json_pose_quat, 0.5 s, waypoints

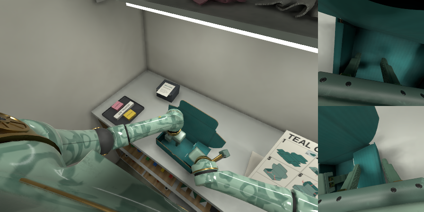R 393 -6 923, 62 9 -78, -21 -93 -28, 53. L 419 147 865, 8 -2 -100, -20 -98 0, 48. Base. Camera 85 38 1551, 56 32 -76, 50 -87 0
{"right": {"position": [0.393, -0.006, 0.923], "rotation": [0.101, -0.930, 0.150, -0.319], "gripper": 0.053}, "left": {"position": [0.419, 0.147, 0.865], "rotation": [0.006, 0.994, -0.100, 0.040], "gripper": 0.048}, "base": [0.000, 0.000, 0.000]}

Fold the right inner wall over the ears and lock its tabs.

{"right": {"position": [0.397, 0.007, 0.921], "rotation": [0.074, -0.932, 0.142, -0.324]}, "left": {"position": [0.418, 0.147, 0.855], "rotation": [0.013, 0.994, -0.100, 0.039]}}
